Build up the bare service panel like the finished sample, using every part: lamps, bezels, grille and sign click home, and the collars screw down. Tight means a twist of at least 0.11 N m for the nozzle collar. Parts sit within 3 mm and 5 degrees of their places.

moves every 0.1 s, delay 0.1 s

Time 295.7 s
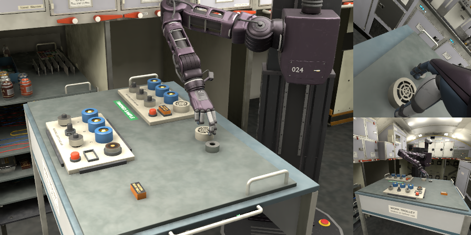C524 R522648562500600500543500410069t513499605i520580606m506580605r492534556l482533550e497572638

R501506500t500504500i500497500m500495500
R502501500500499500500t500504500i500497500m500495500
R502500500t500504500i500497500m500495500
Rt500504500i500497500m500495500
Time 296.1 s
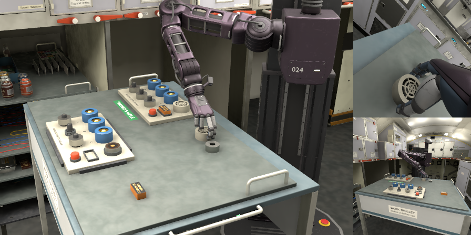C524 R522651562500600500544500410059t513504605i520576606m506574605r492534556l482533550e496573637

Rt500501500i500497500m499500500
Rt500499500i500497500
R500498499500501500500i500497500
R497492498500504500500i500496500
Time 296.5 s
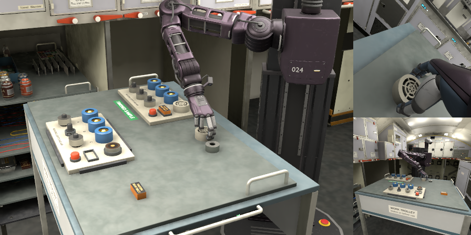C524 R522651562500600500544500410057t513504605i520573606m505574605r492534556l482533550e496573637

R492486495500508500500
R483485491500513500500i500501500
R473487486500517500500t500508500i500499500m500496500r500500499
R466489482500519500500t501515500i499495500m500493499r500500497l500501498
